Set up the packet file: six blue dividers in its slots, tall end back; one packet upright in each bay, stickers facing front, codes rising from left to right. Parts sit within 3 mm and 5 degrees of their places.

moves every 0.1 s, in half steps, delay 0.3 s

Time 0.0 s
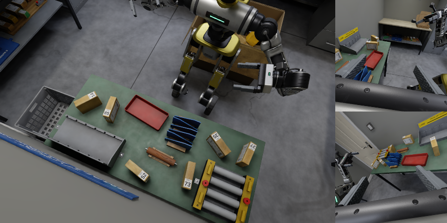C567 R482661445524532409409541490110e479709524 L575664362408529527531511594110e657706377

hold
R496500487503498503500
R490500468506496506500
R481502442509492511500
R475504420513490515500
R473512407514488520500
R476522401515486522500
R480534403517484525500
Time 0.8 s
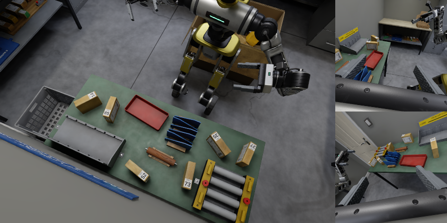C567 R478662434527540413407535487110e470698524 L575664362408529527531512594110e657706377

R486548408519484527500
R494562417516484527500
R503574425515486525500
R509584436513486524500e485404444
R518590447512486522500
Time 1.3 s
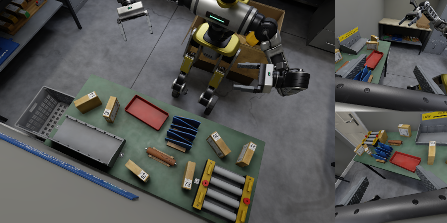C567 R474673409528560425404516477110e458664518 L575664362408529527531511594110e657706377

R519580463510488518500
R517560477506492514500
R511536489503496508500
hold
hold
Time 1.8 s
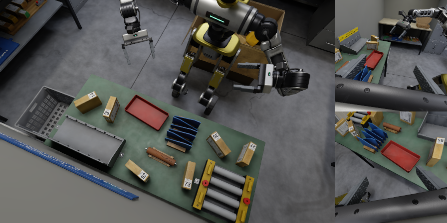C567 R477693396523572435405501467110e455645503 L575664362408529527531511594110e657706377

hold
hold
B500500499
B500500492
B500500479
B500500465
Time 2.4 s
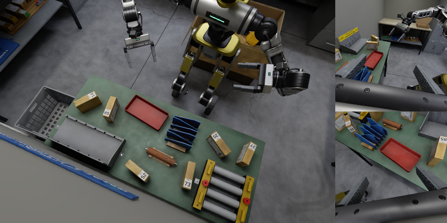C567 R478695396522573436406500467110e455644502 L575664362408529527531511594110e657706377

R499500501 L497500500 B500500453
B500500443
R499500501 B500500434
L499500501 B500500429
B500500426
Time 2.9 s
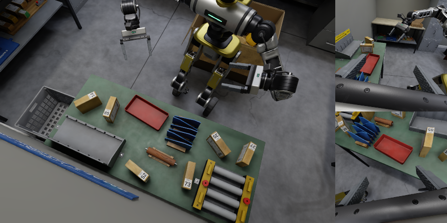C567 R469695411513573433402500481110e461644519 L560664364413529540544511589110e643706366

B500500427
B500500430
B500500436
B500500444
B500500454
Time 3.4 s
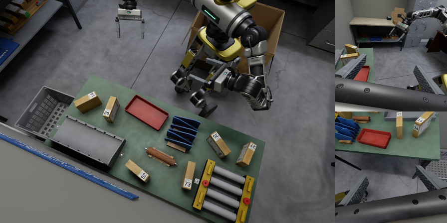C567 R458695443495573432400500508110e480645549 L533664373427529562567511574110e614706353

L501500499 B500500466
B500500480
R500500497 L501500499 B501500493
L503500497 B508500500
B519500501
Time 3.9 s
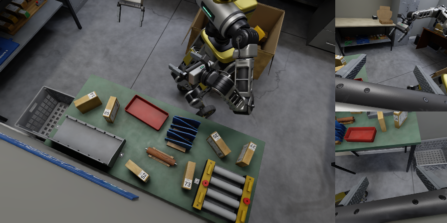C567 R456695462484573433403500523110e494645563 L519664381437529572577511562110e596706348

B531500500
B542500499
R499502499 B551500499
B558500500
B563500500
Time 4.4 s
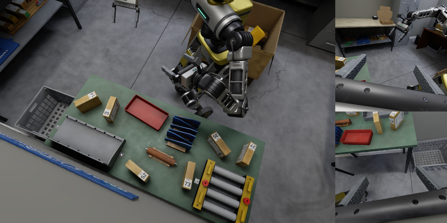C567 R445695456484573434403500523110e483644557 L508664375437529572577512562110e585706343

B565500500
B565500500
B562500500
B557500499
B550500499
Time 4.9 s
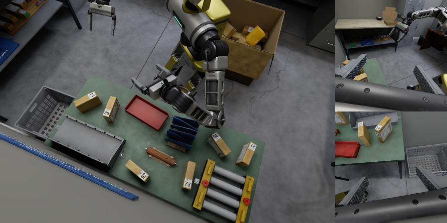C567 R414695441484573434403500523110e453644542 L478664360437529572577511562110e555706328

B542500500
B532500500
B521500500
hold
B501500507
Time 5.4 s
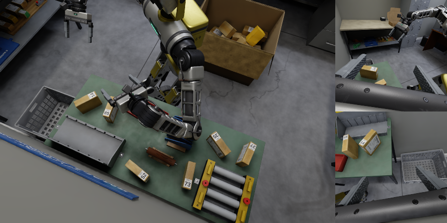C567 R391695429484573434403500523110e430644531 L454664348438529573578511562110e531706316

B499500519
R501500499 B500500534
B500500547
R500500497 L501500499 B500500558
L503500500 B501500565
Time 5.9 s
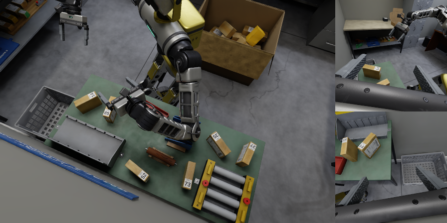C567 R390695422487573433402500518110e423644525 L457664344434529569574511566110e536706316

B501500570
B500500573
B500500572
B500500567
R500500500 B500500559
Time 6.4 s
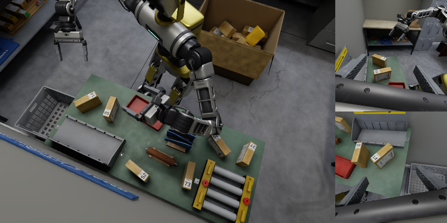C567 R396695392504573432400500493110e403644500 L481664333419529551555511582110e564706326

B500500549
B500500536
R499500501 B500500522
L497500500
R497500503
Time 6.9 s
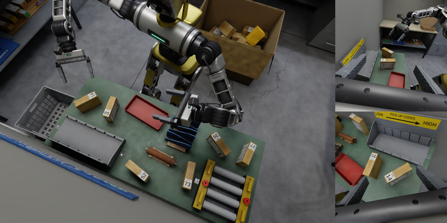C567 R407695368518573434404500473110e391644476 L502664329410529533537511592110e585706339

R499500501
hold
L500500500
hold
hold
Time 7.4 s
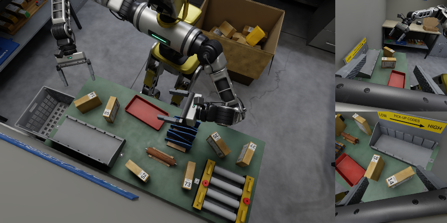C567 R408695367519573434404500472110e391644475 L503664329410529532536511593110e586706340

L498514482500500497460
L495530462498500493460
L495548442498500487460
L497566431497500483460
L507582435495500479460
L520592450495498476483
L536594482495498473500
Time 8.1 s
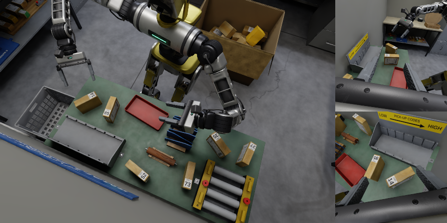C567 R408695367519573434404500472110e391644474 L503672320412535531537510592045e585705338

L551592513494500472500
L559580543495500473500e553510554
L560568561497500477500e552516564
L561558570497500480500e546520573
L558554573497500480500e538524576
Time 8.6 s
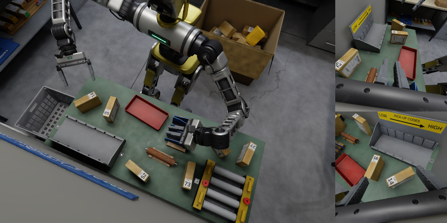C567 R408695367519573434404500472110e391644474 L512696314422556529538505592014e594705346

L546558567498500482500
L533562555498500484500e525516566
L516558535497500489500e526496548
L505548518498500493500e517492528
L499528507
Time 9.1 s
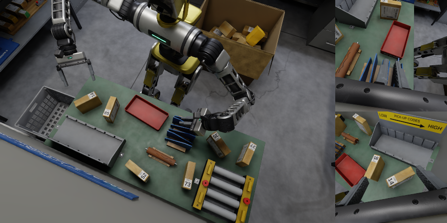C567 R408695367519573434404500472110e391644475 L526712332433570527538501592014e604711366

L499508501500500497500
hold
hold
L494514503
L490528504
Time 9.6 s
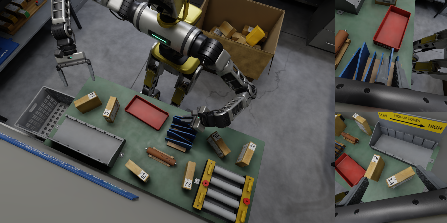C567 R408695367519573434404500472110e391644474 L527721336437573526538500592014e607710369

L486534506501500501500
L486536506
L487534504
L490530504
L493518502
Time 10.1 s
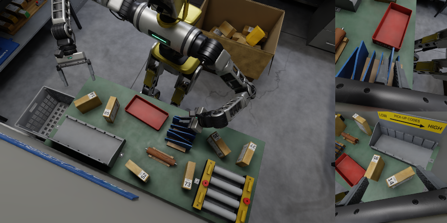C567 R408695367519573434404500472110e391644474 L525727337437573526538500592014e606712372

hold
L500500500
L500500500500500500486
hold
hold
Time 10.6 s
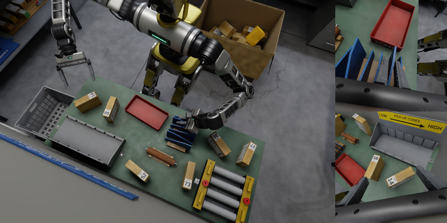C567 R408695367519573434404500472110e391644474 L523732337437573526538500592014e605714373

hold
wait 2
L500476500
L500454500
L500444500
L500442500500498500500
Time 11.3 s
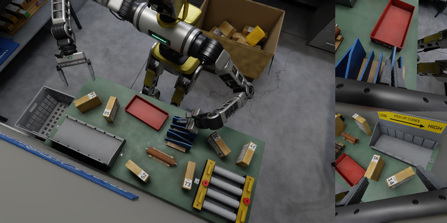C567 R408695367519573434404500472110e391644474 L523731337437573527538499592003e605713372

L497442497500492500500
L490444496500484500500
L470438488501476501500
L452436481500470500500
L449452481500468500500
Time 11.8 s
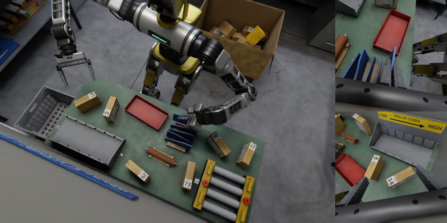C567 R408695367519573434404500472110e391644474 L523716337436573523534500594003e606709365

L454476481500468503500
L446490478500466503500
L436494474500464500500e481470448
L427496472500464500500e457490438
L423500470499468501500e428518439
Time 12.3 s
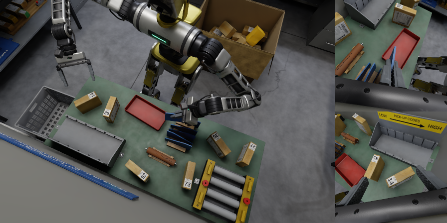C567 R408695367519573434404500472110e391644474 L511704332432573505507500600003e605700353

L417500467499468501500e404534441
L410500466500464500500e382538444
L405500466500462500500
L403500465500462500500
L403500465500462500500
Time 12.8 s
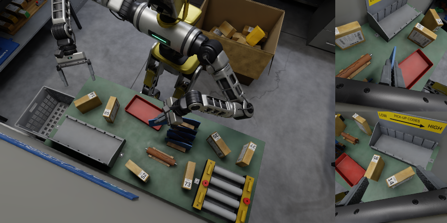C567 R408695367519573435404500472110e391644474 L490704324434573483475500597003e583704337

L405500466500460500500
L403500468500460500500e381488485
L403500468500462500500e395460479
L412500468500462500500e411444477
L426502470500462500500e419444486
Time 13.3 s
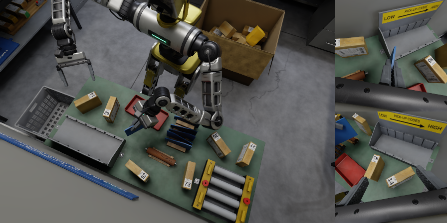C567 R408695367519573435404500472110e391644474 L464704315444573461442499581003e549706329

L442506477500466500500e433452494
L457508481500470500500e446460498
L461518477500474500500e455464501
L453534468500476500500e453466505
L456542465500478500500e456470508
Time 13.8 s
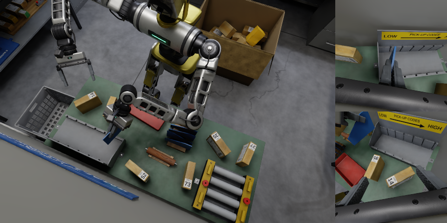C567 R408695367519573434404500472110e391644474 L444704307460573444418500557003e529692326

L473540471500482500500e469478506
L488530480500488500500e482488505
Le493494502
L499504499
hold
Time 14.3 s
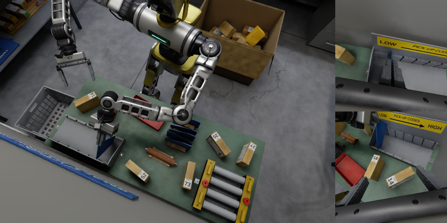C567 R408695367519573434404500472110e391644474 L434713299473573437408500539003e520685328

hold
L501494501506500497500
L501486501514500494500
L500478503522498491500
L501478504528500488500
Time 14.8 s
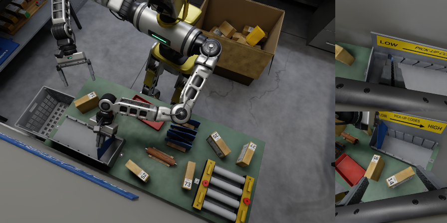C567 R408695367519573434404500472110e391644474 L434714299474574438408500538003e519684328

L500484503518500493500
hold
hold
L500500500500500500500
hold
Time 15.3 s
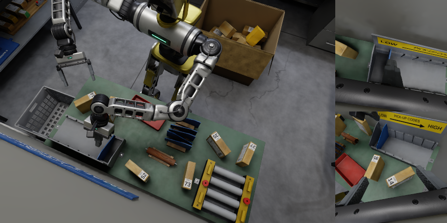C567 R408695367519573434404500472110e391644474 L434710299480585451407500538000e515680328

L504500496500502500514
L515502481499510501500
L531504466497518500500
L552504452496526501500
L568504449496534504500
L584504456496538504500
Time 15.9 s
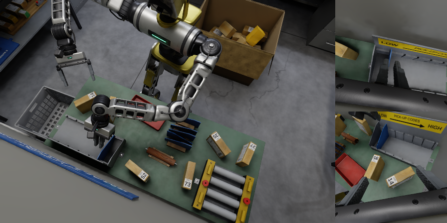C567 R408695367519573434404500472110e391644475 L436710297477584451409500542014e521680326

L589504469494536503500
L582504484496534504500
L572504497496534504500
L562502505496536504500
L557500510497536503500
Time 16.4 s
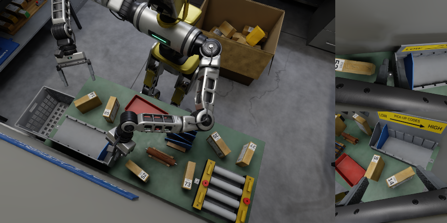C567 R408695367519573434404500472110e391644475 L457711286460581457427500569014e551684320

L558500517499538504500
L563502524497538506500
L571502533497538506500
L576502540499538504500
L580502547500538506500
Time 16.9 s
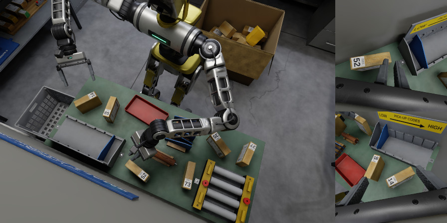C567 R408695367519573434404500472110e391644475 L474711289444578472455500589014e575684324

L584502551500538506500
L589500552500538506500
L587502551500538506500
L583502550500536506500
L576502545500536506500
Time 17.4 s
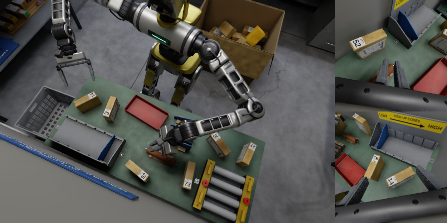C567 R408695367519573434404500472110e391644475 L496712301433574492488500599014e600677336

L557504536501536504500
L540510528501532504500
L533522526501526504500
L532534528501522504500
L519540521503518503500
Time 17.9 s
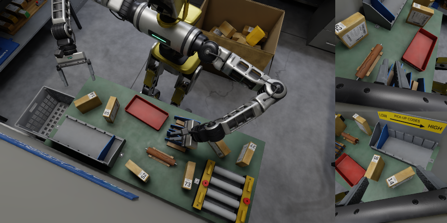C567 R408695367519573434404500472110e391644475 L515712312431570515521500598014e611666347

L506536511501514501500
L500520506500508500500
L500508503
hold
hold
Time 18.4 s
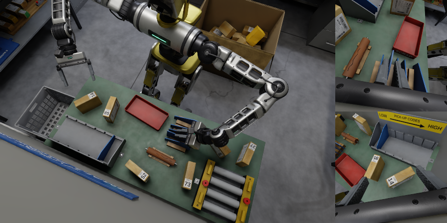C567 R408695367519573434404500472110e391644474 L520721317432568527537500593014e611666347

L494510503
L487522504
L485530505
L485530505
L486528506
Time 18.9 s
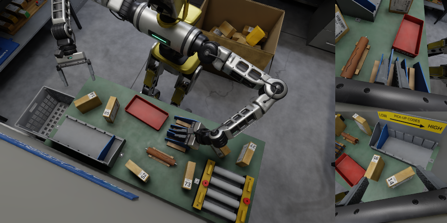C567 R408695367519573434404500472110e391644474 L519723318433568528538500593014e611668346

L489526506500502500500
L493516504
hold
hold
L500500500500500500486
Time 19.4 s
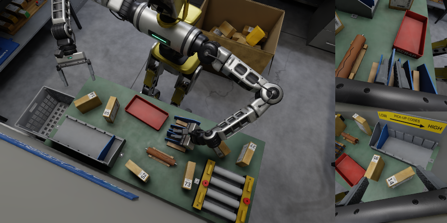C567 R408695367519573434404500472110e391644474 L515730320433568528539500592014e609672344

hold
hold
hold
hold
hold
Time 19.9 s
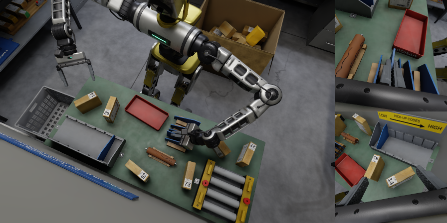C567 R408695367519573434404500472110e391644474 L515730320433568528539500592003e609672344

L500476500
L500454500
L500442500
L499440499500498500500
L496442499500492500500
L490442496500482503500
L469438495501476501500
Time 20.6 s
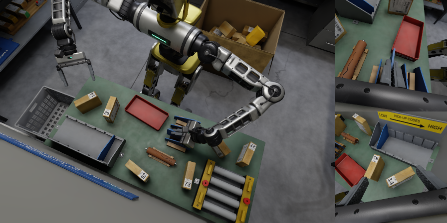C567 R408695367519573434404500472110e391644474 L515719319433569528538500593003e610668345

L449436492500472500500
L446454492500470500500
L453476491500468500500
L445490491500466500500
L431496491500464500500
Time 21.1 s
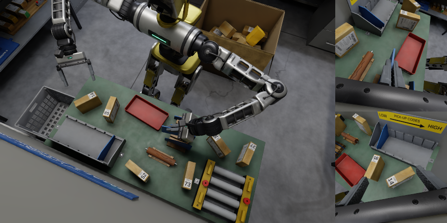C567 R408695367519573434404500472110e391644474 L506704318428568512517500599003e610667345

L414498489500462500500e437544444
L404498487500460500500e414550436
L398498488500460500500e396552435
L398500488500460500500
L398500488499460501500
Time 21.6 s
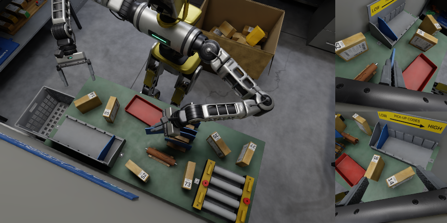C567 R408695367519573434404500472110e391644474 L486702315428569488483500599003e595678333

L401500488499458501500
L402502489500460500500
L402502489500460500500
L402502489500460500500
L402502489500460500500
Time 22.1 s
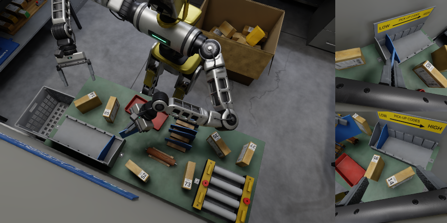C567 R408695367519573435404500472110e391644474 L458702313437568463449500586003e560688321

L414504489501462499500
L429506490501462499500e397474523
L450508491500466500500e424464518
L463512489500470500500e444464515
L459528479501474499500e445468519
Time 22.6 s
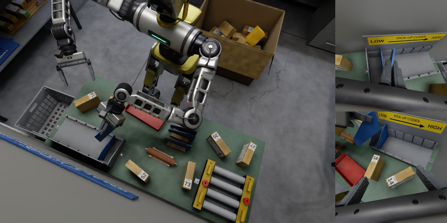C567 R408695367519573434404500472110e391644474 L434702310454568443422500562003e526686325

L450540474501478499500e441470526
L461542474500480500500e451476525
L481538476500484500500e469486517
L494524483500490500500e489494509
L499508496
